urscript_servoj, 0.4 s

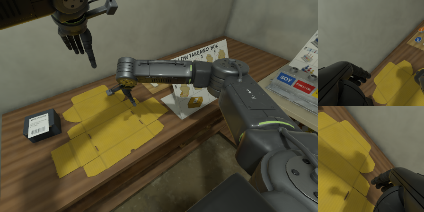R joints 81 41 -86 95 52 -77 56, 596 -190 984, -9 -15 -98, 100 -2 -9, 81, tips 13 -10 103, 18 89 104, 3 90 105, -11 90 102, -24 88 86. L joints 120 2 -97 73 85 -81 72, 562 -85 1220, 0 0 -100, -100 0 0, 81, tips 13 10 103, 18 -89 104, 3 -90 105, -11 -90 102, -24 -88 86. Torso joints 757. Base. Head -32 46. Camera 122 -46 1428, 59 -37 -72, -53 -85 0
servoj([1.4118, 0.7153, -1.4972, 1.6610, 0.9010, -1.3489, 0.9714]) # right
rq_move(0) # right
set_thumb([0.013, -0.010, 0.103]) # right
set_index([0.018, 0.089, 0.104]) # right
set_middle([0.003, 0.090, 0.105]) # right
set_ring([-0.011, 0.090, 0.102]) # right
set_little([-0.024, 0.088, 0.086]) # right
servoj([2.0911, 0.0397, -1.6960, 1.2763, 1.4860, -1.4113, 1.2516]) # left
rq_move(0) # left
set_thumb([0.013, 0.010, 0.103]) # left
set_index([0.018, -0.089, 0.104]) # left
set_middle([0.003, -0.090, 0.105]) # left
set_ring([-0.011, -0.090, 0.102]) # left
set_little([-0.024, -0.088, 0.086]) # left
set_torso([0.757])
set_base([0.000, 0.000, 0.0000])
set_head([-0.5534, 0.7982])

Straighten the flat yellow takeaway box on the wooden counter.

servoj([1.4126, 0.7109, -1.4981, 1.6599, 0.8998, -1.3523, 0.9736]) # right
servoj([2.0905, 0.0473, -1.6960, 1.2822, 1.4858, -1.4096, 1.2511]) # left
set_base([-0.019, -0.068, 0.0520])
